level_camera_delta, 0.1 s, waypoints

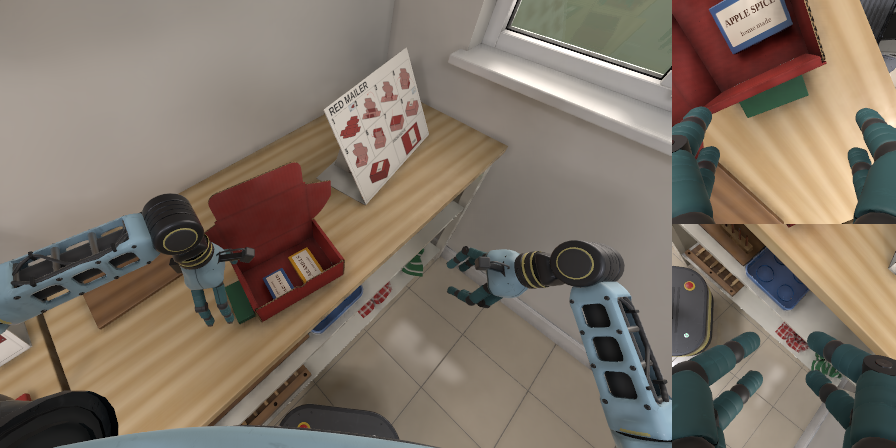R 256 562 268, -47 83 29, 10 -28 96, 36, tips 19 -26 131, 19 26 131, -19 27 131, -19 -27 131. L -232 564 249, 0 100 0, 14 0 -99, 112, tips 19 64 131, 19 -64 131, -19 -64 131, -19 64 131. Base. Head 6 54. Camera 689, 0 81 59, 100 0 0

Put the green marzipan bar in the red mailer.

R500500500499500500501t500500500i500500500m500500499r500501499 L491512493501460501500t500500500i500500500m500500500r500500500 B500500500 E499499
